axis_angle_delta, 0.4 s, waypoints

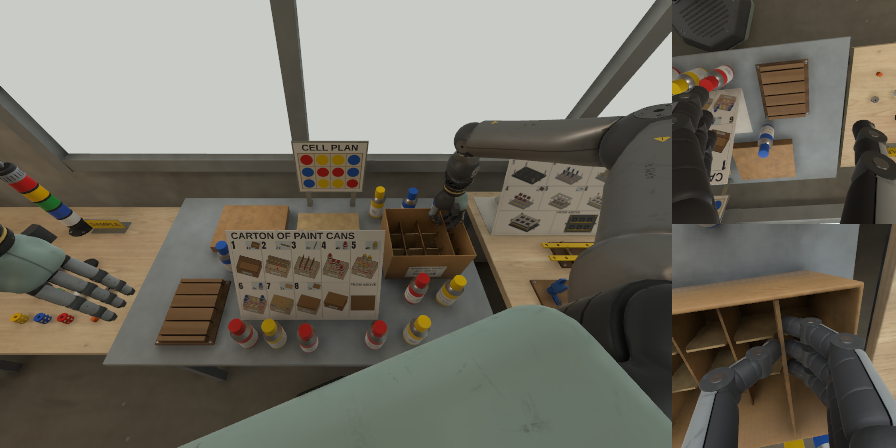R 490 -531 146, -4 -11 -99, -36 -93 11, 0, tips 0 -10 145, 23 6 147, 0 6 147, -23 8 146. L 439 339 375, -1 0 -100, 50 86 -1, 126, tips 0 76 145, 23 -74 147, 0 -74 147, -23 -74 147. Base. Camera 125 -26 801, 57 -21 -79, -34 -94 0

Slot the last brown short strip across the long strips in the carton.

right position: 0.1 0.1 -1.2; thumb: 0.0 1.2 -0.6; index: 0.0 -0.6 -0.2; middle: 0.0 -0.8 -0.4; ring: 0.0 -0.5 -0.2
left position: 0.0 0.0 0.0
base: 0.0 0.0 0.0
